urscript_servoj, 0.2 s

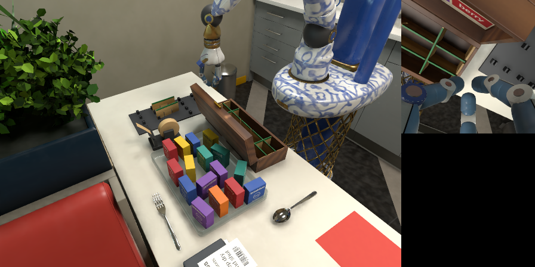R joints -8 26 -40 117 26 46 43, 425 -164 171, 1 3 -100, -2 -100 -3, 11, tips 0 -14 146, 12 7 146, -12 7 146. Torso joints 578. Base. Camera 905 584 674, -36 -66 -66, -86 51 -4
servoj([-0.1387, 0.4621, -0.6973, 2.0361, 0.4558, 0.7985, 0.7551])
rq_move(235)
set_thumb([0.000, -0.014, 0.146])
set_index([0.012, 0.007, 0.146])
set_middle([-0.012, 0.007, 0.146])
set_torso([0.578])
set_base([0.000, 0.000, 0.0000])

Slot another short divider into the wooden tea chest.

servoj([-0.0389, 0.5684, -0.6802, 1.8257, 0.4719, 0.9129, 0.7282])
rq_move(234)
set_index([0.011, 0.007, 0.146])
set_middle([-0.011, 0.007, 0.147])
